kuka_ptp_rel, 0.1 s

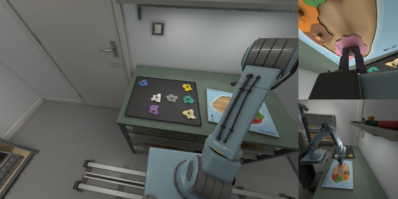R joints 15 39 -30 98 9 58 48, 487 -306 88, -1 0 -100, -87 49 1, 13. Torso joints 537. Base. Camera 14 194 637, 60 8 -79, 13 -99 0

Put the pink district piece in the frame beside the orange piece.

PTP_REL {A1 1.71, A2 2.11, A3 -0.74, A4 -2.45, A5 0.83, A6 1.35, A7 1.63}
GRIP(0.5)
